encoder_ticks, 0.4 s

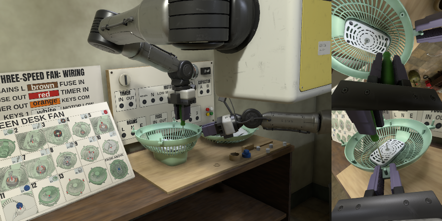R joints -11 37 -24 123 -143 20 -10, 405 -156 133, 74 62 -26, 65 -76 0, 16. L joints 93 0 -114 90 94 -66 8, 459 -87 194, 0 0 -100, -98 -18 0, 21. Torso joints 431. Base. Camera -314 591 431, 77 -60 -20, -62 -78 -6
1919,2467,1775,3446,419,2274,1936,16,3109,2053,749,3067,3115,1297,2140,21,431,0,0,2048

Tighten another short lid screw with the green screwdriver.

1921,2468,1774,3446,418,2274,1938,9,3132,2044,724,3065,3142,1322,2762,13,431,0,0,2048
